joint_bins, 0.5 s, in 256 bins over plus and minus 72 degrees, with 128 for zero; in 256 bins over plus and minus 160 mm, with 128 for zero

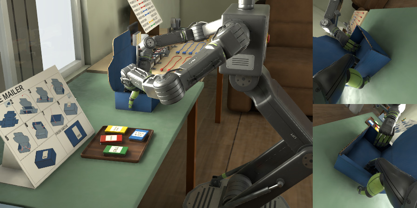R joints 63 36 -75 83 97 -62 -55, 483 -97 18, 1 -3 -100, -3 100 -3, 50, tips 15 14 124, 21 80 126, 4 79 125, -12 79 122, -28 82 109. L joints 52 50 -69 101 87 -46 -58, 473 132 29, 31 -7 -95, 0 100 -8, 8, tips 17 -34 124, 22 -57 125, 4 -57 124, -12 -59 120, -27 -60 109. Torso joints 357. Base. Camera -142 1770 727, 27 -89 -37, -96 -29 -1

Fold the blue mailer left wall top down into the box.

128 128 128 128 128 128 128 133 128 128 128 128 127 128 128 128 128 128 128 128 128 128 128 118 134 128 144 84 148 144 0 127 127 127 128 128 128 128 128 128 128 129 128 128 128 128 128 128 128 128
